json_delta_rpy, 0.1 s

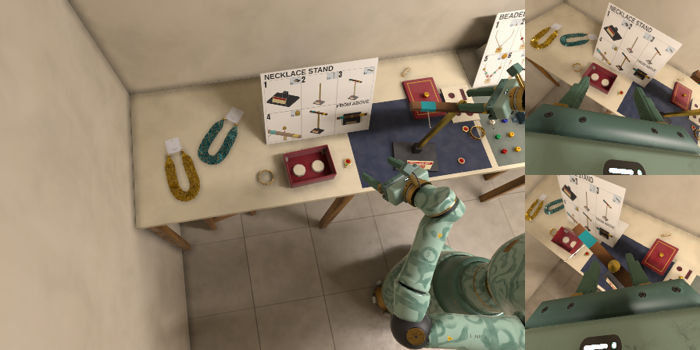R 562 -121 1207, 67 16 -73, 26 -97 2, 46. L 577 238 1207, 78 -10 -62, -14 -99 0, 79. Base. Camera 521 698 2109, 26 -21 -94, -64 -77 0

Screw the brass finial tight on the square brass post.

{"right": {"position": {"x": -0.4, "y": -0.5, "z": 1.3}, "rotation": {"roll": -4.2, "pitch": 3.3, "yaw": 5.0}}}
